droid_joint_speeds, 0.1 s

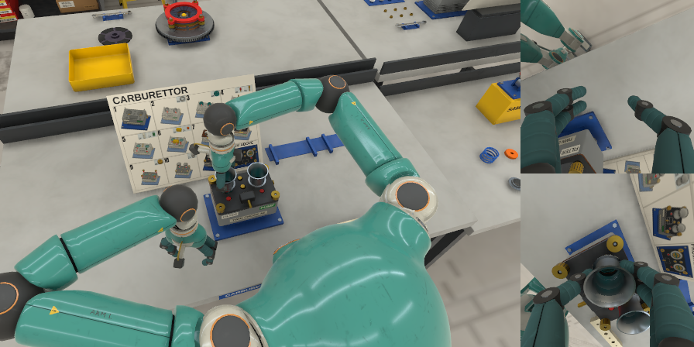R joints 116 41 -70 101 -81 96 -51, 445 -10 147, 0 -3 -100, 72 -69 3, 35, tips 0 -26 145, 12 25 147, -12 27 147. L joints 116 77 -81 141 -77 81 134, 326 170 113, -1 1 -100, 69 72 0, 59, tips 0 38 145, 12 -37 146, -12 -38 146. Torso joints 415. Base. Camera -35 287 932, 45 -40 -80, -60 -80 6

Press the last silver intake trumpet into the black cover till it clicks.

[-0.02, -0.02, -0.02, -0.03, 0.00, 0.00, -0.03, 0.84, 0.000, 0.000, 0.000, 0.000, 0.000, 0.000, 0.000, 0.000, 0.000, 0.00, 0.00, 0.00, 0.00, 0.00, 0.00, 0.00, 0.53, 0.000, 0.000, 0.000, 0.000, 0.000, 0.000, 0.000, 0.000, 0.000, 0.000, 0.000, 0.000, 0.00]
